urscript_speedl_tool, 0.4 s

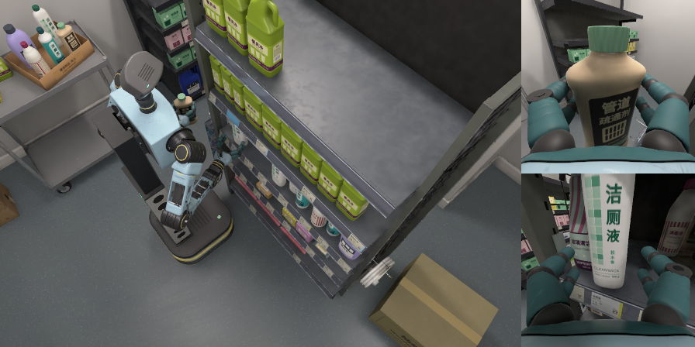R -181 1559 1023, 45 0 89, 89 0 -45, 89, tips 18 -53 131, 19 53 131, -19 53 131, -19 -53 131. L -429 1519 1220, 11 0 99, 99 0 -11, 79, tips 19 48 131, 19 -47 131, -19 -47 131, -19 47 131. Base. Camera 1655, -3 88 48, 100 3 0

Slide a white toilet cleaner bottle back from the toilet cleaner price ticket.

speedl(in_tool([-0.001, 0.004, 0.112, 0.16, -0.01, -0.01]), a=5) # right
rq_move(50) # right
set_thumb([0.000, 0.000, 0.000]) # right
set_index([0.000, 0.000, 0.000]) # right
set_middle([0.000, 0.000, 0.000]) # right
set_ring([0.000, 0.000, 0.000]) # right
speedl(in_tool([0.000, 0.001, 0.000, 0.00, 0.00, 0.00]), a=5) # left
rq_move(109) # left
set_thumb([0.000, 0.000, 0.000]) # left
set_index([0.000, 0.000, 0.000]) # left
set_middle([0.000, 0.000, 0.000]) # left
set_ring([0.000, 0.000, 0.000]) # left
set_base([0.000, 0.000, 0.000])
